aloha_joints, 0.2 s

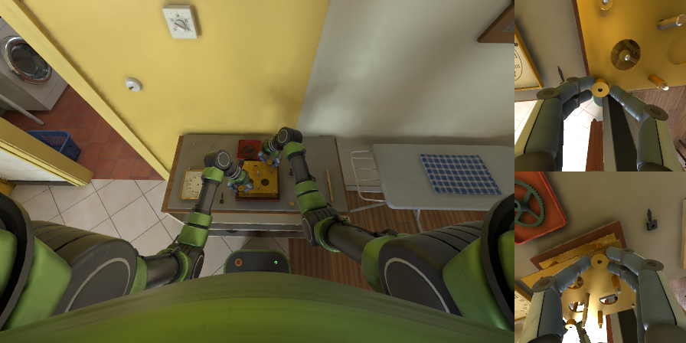R joints -12 15 78 34 -75 116, 573 -60 117, 0 -2 -100, -31 -95 2, 22, tips 0 -23 145, 12 17 147, -12 16 146. L joints -12 -1 99 40 -96 94, 435 76 118, 0 1 -100, -22 -98 -1, 23, tips 0 22 145, 12 -17 146, -12 -19 147. Torso joints 817. Base. Head 0 63. Camera 97 0 953, 45 0 -89, 0 -100 0
[-0.207, -0.014, 1.720, 0.697, -1.684, 1.646, 0.18, 0.000, 0.022, 0.145, 0.012, -0.017, 0.146, -0.012, -0.019, 0.147, -0.204, 0.268, 1.368, 0.601, -1.305, 2.025, 0.18, 0.000, -0.023, 0.145, 0.012, 0.017, 0.147, -0.012, 0.016, 0.146, 0.817, 0.000, 0.000, 0.000, 0.001, 1.099]

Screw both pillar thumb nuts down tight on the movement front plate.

[-0.248, -0.125, 1.836, 0.543, -1.272, 2.208, 0.18, 0.000, 0.021, 0.145, 0.012, -0.016, 0.146, -0.012, -0.019, 0.147, -0.185, 0.399, 1.176, 0.688, -1.670, 1.453, 0.20, 0.000, -0.022, 0.145, 0.012, 0.022, 0.147, -0.012, 0.020, 0.146, 0.817, 0.000, 0.000, 0.000, 0.002, 1.099]
